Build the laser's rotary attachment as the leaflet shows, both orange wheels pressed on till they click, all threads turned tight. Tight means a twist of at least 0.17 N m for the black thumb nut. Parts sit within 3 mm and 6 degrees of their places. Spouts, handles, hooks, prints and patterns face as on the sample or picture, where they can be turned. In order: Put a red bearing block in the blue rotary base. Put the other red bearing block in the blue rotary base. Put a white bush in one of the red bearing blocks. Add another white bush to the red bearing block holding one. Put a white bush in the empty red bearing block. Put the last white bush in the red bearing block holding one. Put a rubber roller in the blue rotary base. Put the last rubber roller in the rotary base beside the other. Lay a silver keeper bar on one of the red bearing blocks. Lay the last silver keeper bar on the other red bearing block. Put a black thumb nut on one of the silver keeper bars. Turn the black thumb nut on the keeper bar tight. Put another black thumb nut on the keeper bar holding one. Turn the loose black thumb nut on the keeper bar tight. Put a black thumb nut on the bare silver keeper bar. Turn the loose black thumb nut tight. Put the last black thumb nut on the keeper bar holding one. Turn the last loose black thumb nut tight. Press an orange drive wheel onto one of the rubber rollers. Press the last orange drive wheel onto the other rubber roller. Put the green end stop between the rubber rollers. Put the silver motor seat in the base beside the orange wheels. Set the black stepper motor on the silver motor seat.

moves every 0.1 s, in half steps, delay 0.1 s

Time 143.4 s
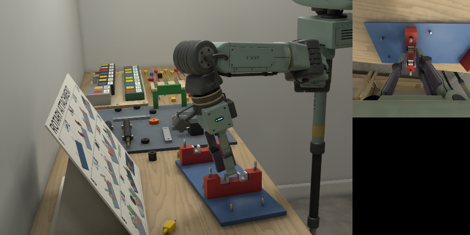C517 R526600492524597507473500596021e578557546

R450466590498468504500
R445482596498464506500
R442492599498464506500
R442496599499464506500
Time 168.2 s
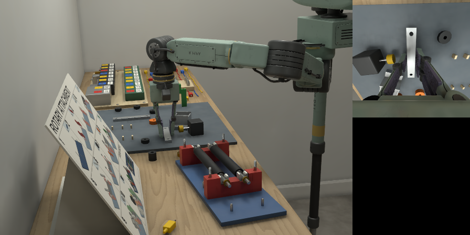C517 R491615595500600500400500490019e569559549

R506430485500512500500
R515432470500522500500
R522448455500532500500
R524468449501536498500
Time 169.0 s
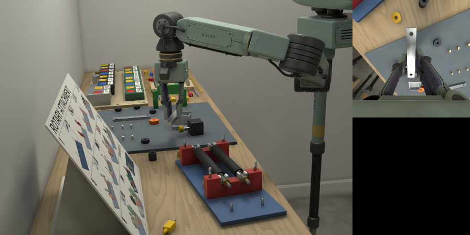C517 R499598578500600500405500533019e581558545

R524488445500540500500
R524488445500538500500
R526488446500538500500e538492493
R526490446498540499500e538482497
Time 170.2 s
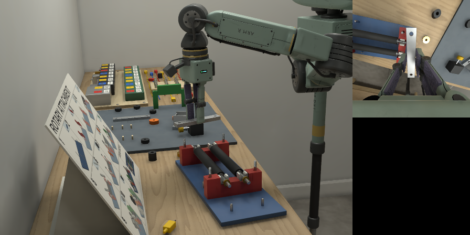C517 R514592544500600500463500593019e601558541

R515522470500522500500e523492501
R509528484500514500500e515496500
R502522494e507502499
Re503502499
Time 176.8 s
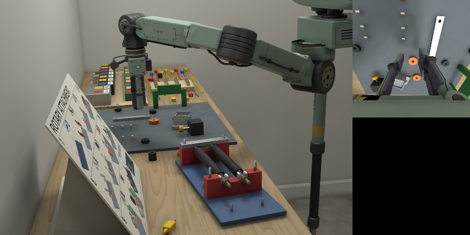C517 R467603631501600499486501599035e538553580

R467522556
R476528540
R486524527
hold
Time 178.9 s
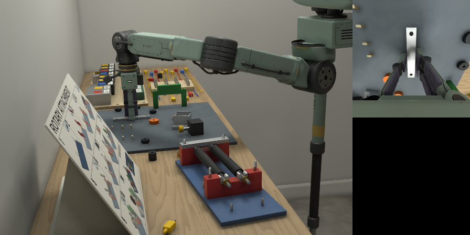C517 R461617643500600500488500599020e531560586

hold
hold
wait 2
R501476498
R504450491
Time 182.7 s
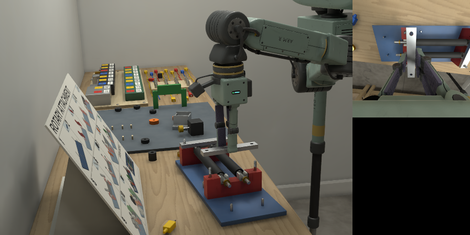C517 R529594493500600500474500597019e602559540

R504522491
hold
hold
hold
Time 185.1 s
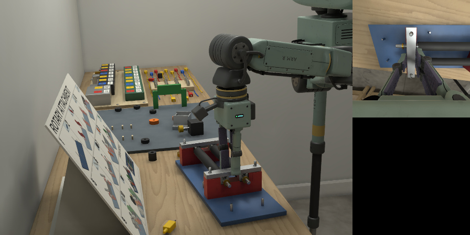C517 R530604491500600500474500597025e604563539

hold
R500498500
R498478506500498500500
R491458516500492500500
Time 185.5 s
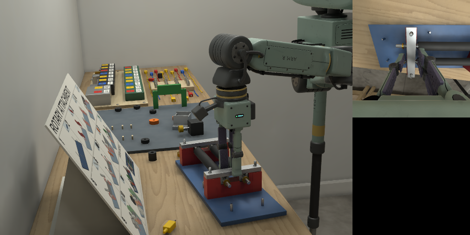C517 R529603492500600500474500596032e604563539

R477456538500480500500
R463470560500470500509
R456484572500464500500
R457490575500462500500
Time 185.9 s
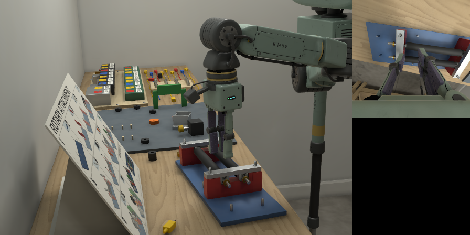C517 R523596502500600499456501590037e602558540

R456494577502462501500
R455498574502462501500
R455498574502462501500e476494505
R456498577500462500500e472494505
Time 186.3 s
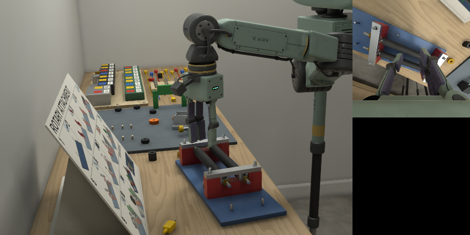C517 R513595518500600500433500574041e598556542

R457498575500462500500
R455498574502462501500
R454500576502460501500
R454500576502460501500
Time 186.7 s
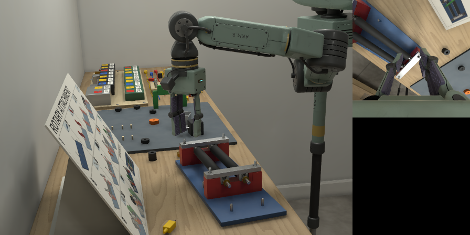C517 R504595534500600500415500553041e592554544

R457498575500462500500
R457498575500462500500
R455498574500462500500
R455498574502462501500
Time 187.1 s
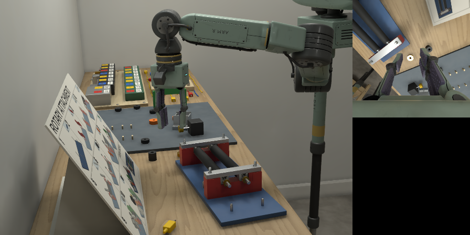C517 R495595550500600499404501527041e583550547

R454498576502462501500
R454498576500460500500
R454502576500460500500e448508519
R457506575499462502500e448520514
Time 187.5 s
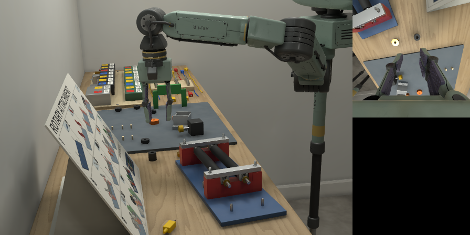C517 R485594566501600500400501500040e573548552

R459516569501464503500
R463526560502468501500
R470538550502474501500
R479546534500482500500
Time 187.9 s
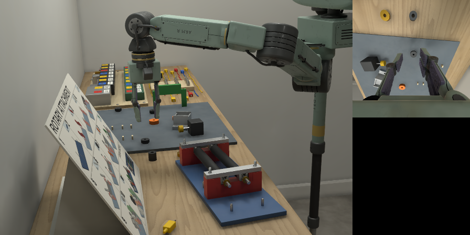C517 R478600579500600500403500477041e564551556

R489548521500490500500
R494544513500496500500
R498528506
hold
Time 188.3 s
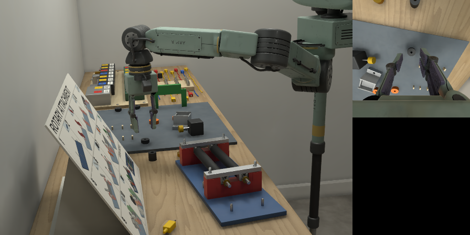C517 R476608582501600500404500472041e562554556

R501500498
hold
hold
hold
R499518502
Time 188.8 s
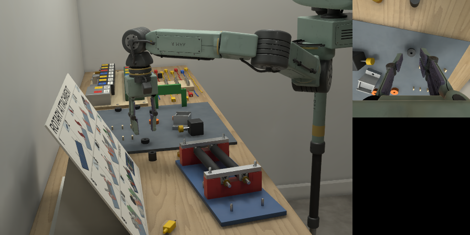C517 R476608582500600500404500472041e562554555

R497536501500498500500
R498542499
R500534500
R500520500
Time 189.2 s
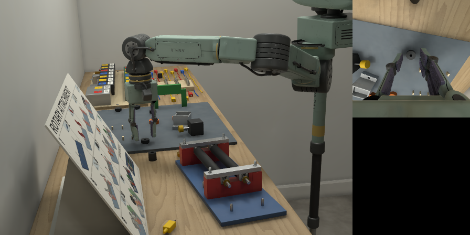C517 R476615582500600500404500471041e561557554

R500506500
hold
R502498501500500500478
hold
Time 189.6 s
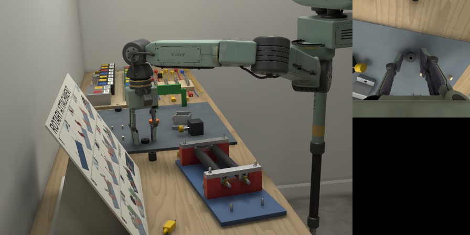C517 R476617582500600500404500471041e561558554

R500500500
hold
hold
hold
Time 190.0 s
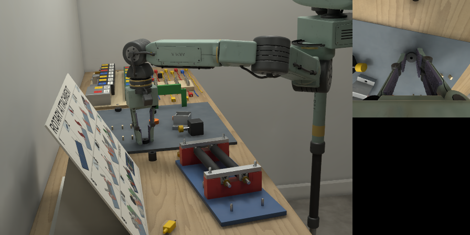C517 R476617582500600500404500471023e561558554

hold
R500500500500500500494
hold
hold
hold
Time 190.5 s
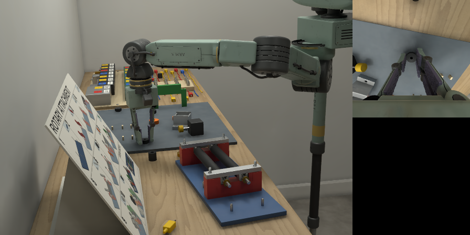C517 R476617582500600500404500471022e561558554

hold
R503478497
R513458490500494500500
R535446474500482500500
R560452458500472500500e560486472
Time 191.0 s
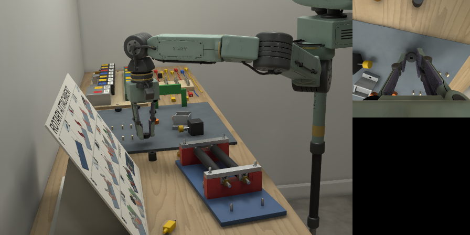C517 R479609579500600500406500466022e565554554

R573458447500466500500e573502462
R577464442501464498500
R580470441501464498500
R579472443501464498500
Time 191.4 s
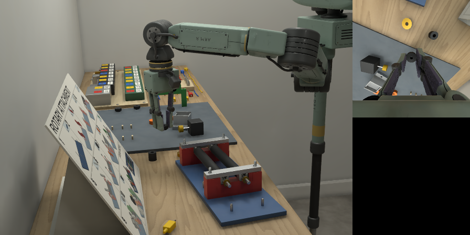C517 R495602568499600500417499444022e582552547

R579474443501462498500
R577474442501462498500
R577476442501462498500
R579476443500464500500e580494496
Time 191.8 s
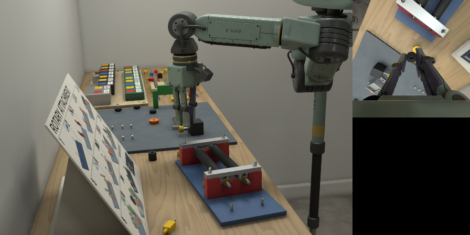C517 R511596556500600500436500423022e600548545

R575482448500466500500e570518489
R566488453501470498500e557524490
R552496461501474498500e545514496
R541502470499480497500
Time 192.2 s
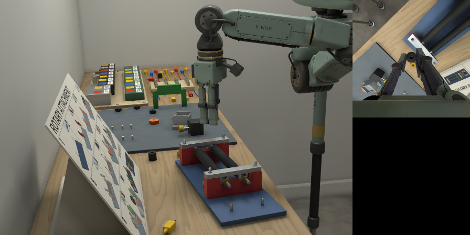C517 R525593546499600500454500411022e614551543

R528516480498486499500
R517526486500492500500
R507520494
R503508499
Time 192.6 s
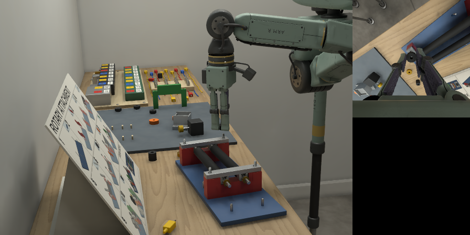C517 R529597543500600500461500408022e618552543

hold
hold
R498500499
R498502499
R498506499
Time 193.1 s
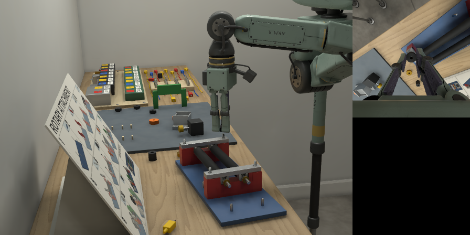C517 R529597543500600500461500408022e618552543

R500508500
R500510500
R500510500
R500510500
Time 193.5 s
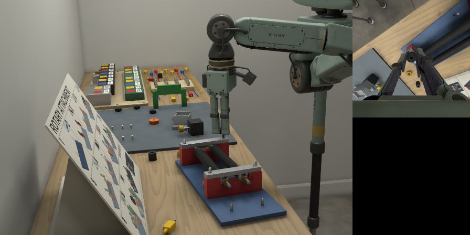C517 R529599543500600500461500408022e618553543

R500510500
R500510500
hold
R500502500
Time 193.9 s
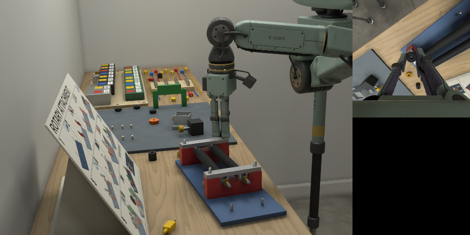C517 R529601543500600500461500408022e619554543

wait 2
R500500500500546500500
R500500500500592500500
R500500500500612500500
R498500499500614500500
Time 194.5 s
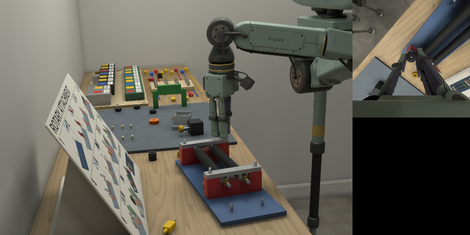C517 R529601543500600500427500431022e618558541

R498502499500616500500e495512496
R498502499500616500500
R498502499500614500500e499494502
R498502499500616500500
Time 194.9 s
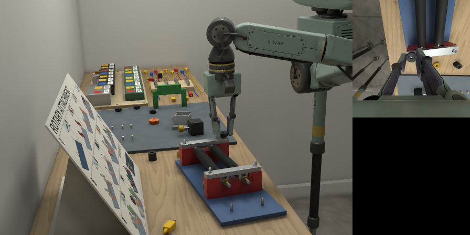C517 R529601543500600500400500507022e617561540

R498502499500616500500e499494502
R497502501500618500500e497496501
R497502501499614502500e500500500
R497502501500618500500e502498501
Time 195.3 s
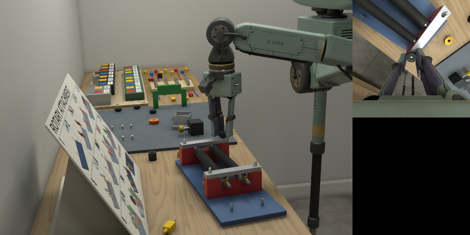C517 R529601543500600500438500578022e617560540

R497502501500616500500
R497502501502614501500e499494502
R497502501502614501500
R497502501500616500500e499506497
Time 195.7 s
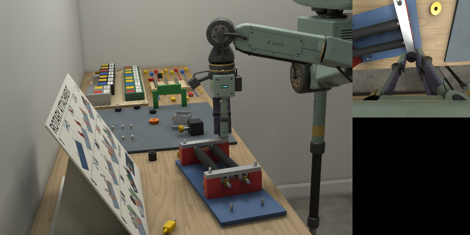C517 R529601543500600500516500599022e617560540

R497502503500618500500e500498500
R498502504502614501500
R498502504502614501500e501496503
R499502502500614500500e502500501
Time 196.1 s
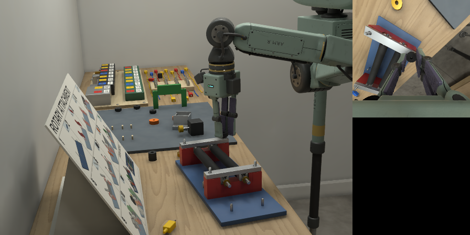C517 R529601543500600500583500555022e617561540

R499502502500618500500e501494503
R499502502500618500500e500498500
R499502502500618500500e498502499
R499502502500616500500e497496501
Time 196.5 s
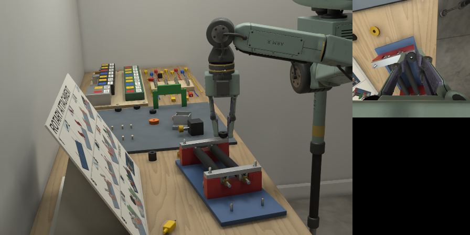C517 R529601543500600499597500475022e617561540

R499502502501614498500
R499502502501610498510
R499502502500574500508
R500502500500532500500
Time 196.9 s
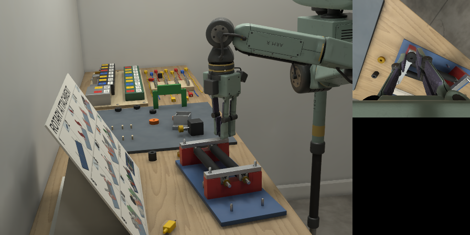C517 R529601543500600500551500414027e616564539

hold
R500498500500490500500
R500500500500448500500e506478507
R502500501500408500500
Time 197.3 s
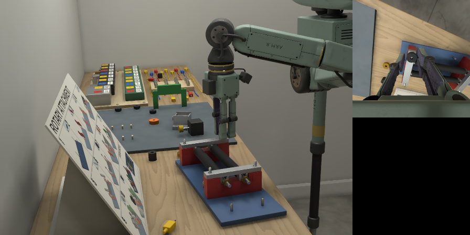C517 R529601543500600500550500413031e616562539

R503500499500388500500
R500498500500386500500
R500500500500384500500
R500500500500384500500
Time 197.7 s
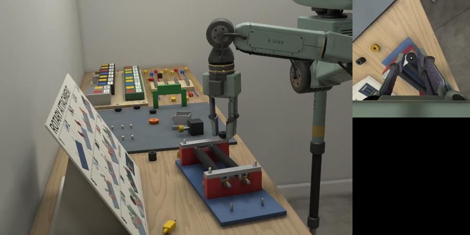C517 R529601543500600500596500474031e618555542

R500500500499384502500e506484507
R500498500499382502500
R500500500502384501500e501496503
R500500500500384500500e500498500
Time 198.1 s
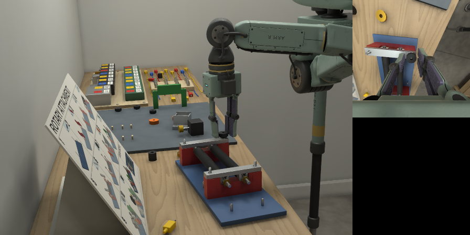C517 R529601543500600500584500555031e619551544

R500500500500386500500e499504497
R500500500500386500500e500498500
R500500500500384500500e500502500
R500500500500384500500e500500500
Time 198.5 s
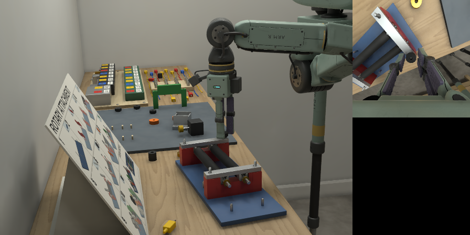C517 R529601543500600500517500599031e619552543

R500500500500386500500e496504498
R500500500500384500500e500500500
R500500500500382500500e501504498
R500498500500384500500e500500500
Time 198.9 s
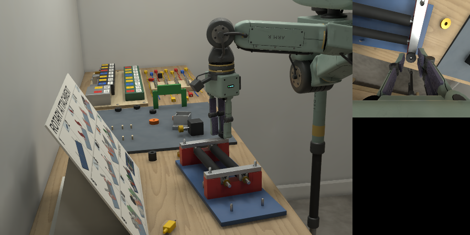C517 R529601543500600500439500579031e619552543

R500500500500386500500e496504498
R500500500500384500500e500500500
R500500500500384500500e501492503
R500500500500386500500e499496502
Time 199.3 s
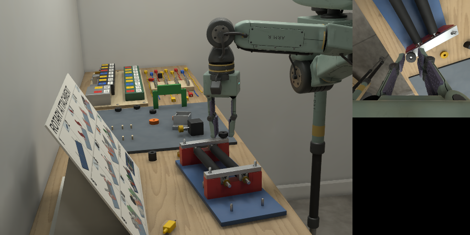C517 R529601543500600500400500508031e619552543

R500500500500384500500e499498502
R500500500500386500500e498504499
R500498500500384500500e500498500
R500500500500390500488e499506497
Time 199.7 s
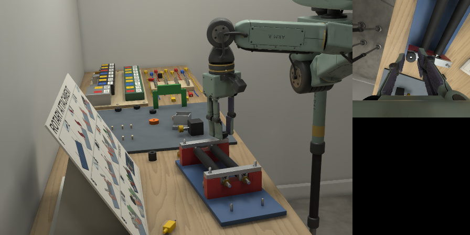C517 R529601543500600500427500432031e619552544

R500500500500428500500
R500502500500468500500
hold
R500500500500502500500
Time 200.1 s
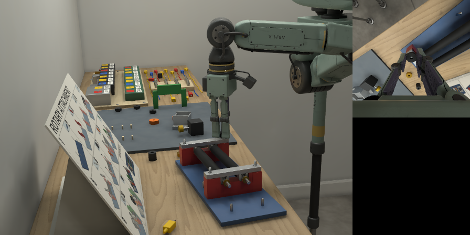C517 R529601543500600500462500407023e619552544

R500500500500504500495
hold
hold
R500500500500546500500e496522489
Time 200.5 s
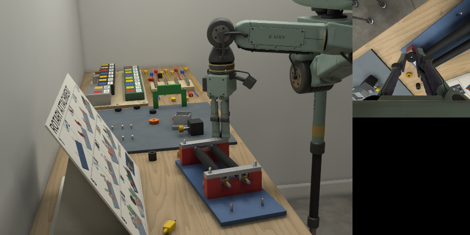C517 R529601543500600500461500408023e619552544

R500500500500592500500
R498500499500616500500
R498500499500616500500
R498500499500612500500e494520493
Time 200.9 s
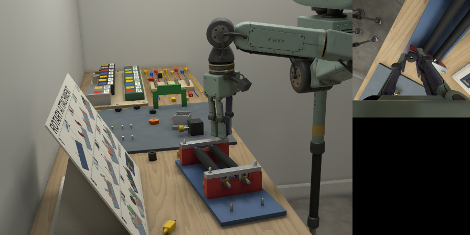C517 R529601543500600500414500449023e617559540

R498500499500614500500e499508497
R498500499500614500500e501506498
R498500499502618501500e504496502
R497500501502616501500
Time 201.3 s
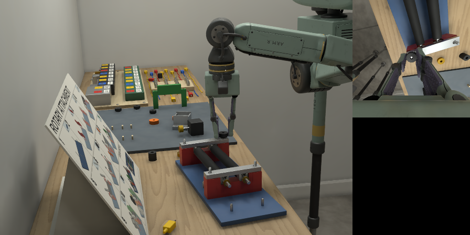C517 R529601543501600500404501528023e617560540

R497500501499614502500e500502500
R497500501499614502500e500500500
R497500501500616500500e498502499
R497500501502618501500e502496501
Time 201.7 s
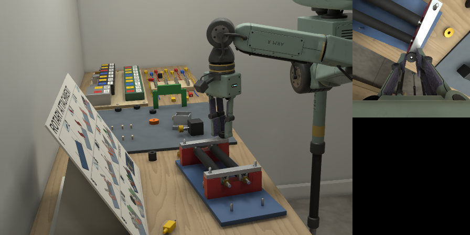C517 R529601543500600500456500590023e617561540

R497500501502616501500
R497500501500614500500e499494502
R497500503500616500500
R498500504502614501500e504496502
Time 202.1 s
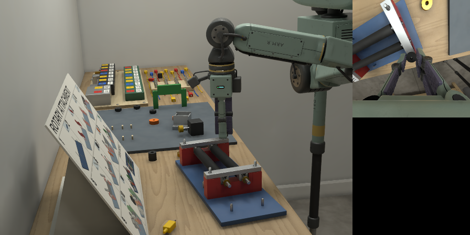C517 R529601543501600500536500593023e617560540

R499500502502616501500e504496502
R499500502500616500500e500500500
R499500502500616500500e502498501
R499500502500614500500
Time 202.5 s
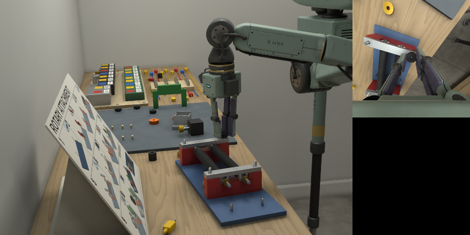C517 R529601543500600500593500536023e617560540

R499500502500616500500e500500500
R499500502500616500500e500500500
R499500502500614500500e500502500
R500500500501616498500e500498500
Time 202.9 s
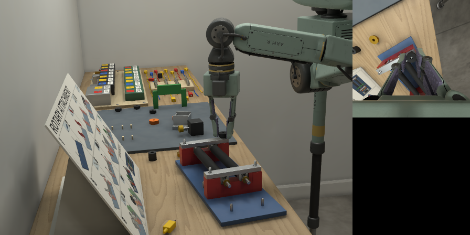C517 R529601543500600499590500456023e617561540

R500500500500610500510
R500500500500574500508
R500500500500534500500
R500500500501506498500
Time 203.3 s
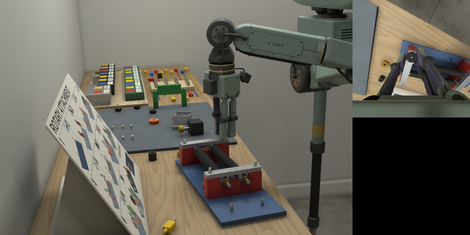C517 R529601543500600500546500411031e617563539

R500500500500488500500
R500500500500450500500e508478508
R502500501500410500500
R500500500500390500500
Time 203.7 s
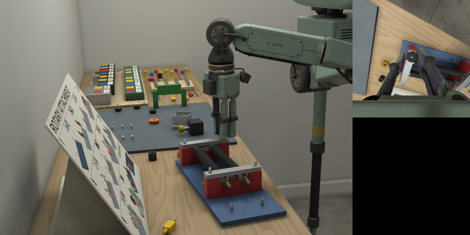C517 R529601543500600500564500423031e618559541

R500500500500386500500
R501500498500382500500
R500498500500386500500e504476511
R500498500500384500500e502488505
